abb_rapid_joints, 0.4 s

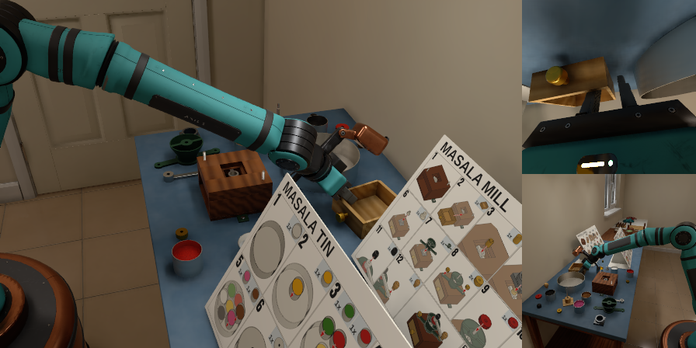R joints 23 22 95 35 30 -51, 921 -296 34, 65 3 -76, -4 100 0, 31. Camera 364 -1056 747, 34 74 -58, 91 -41 1
MoveAbsJ [22.9,21.8,95.0,34.6,29.6,-50.7], vmax, fine, tool0;
g_MoveTo 30.5;

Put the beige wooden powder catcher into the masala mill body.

MoveAbsJ [23.0,21.7,95.2,35.2,29.2,-51.4], vmax, fine, tool0;
g_MoveTo 0.0;
